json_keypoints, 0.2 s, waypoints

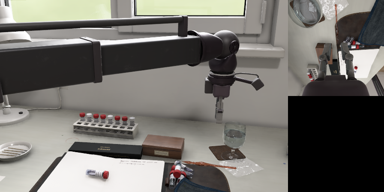R 910 -7 157, 1 1 -100, -64 -77 -2, 20. Camera 360 -555 459, 47 83 -30, 87 -50 -1
{"arm": {"points": [908.6, -8.5, 277.4, 922.4, 8.6, 157.8, 896.7, -22.1, 157.1]}}

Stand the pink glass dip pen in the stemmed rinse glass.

{"arm": {"points": [908.7, -8.6, 270.3, 922.7, 8.2, 150.6, 897.0, -22.4, 150.0]}}
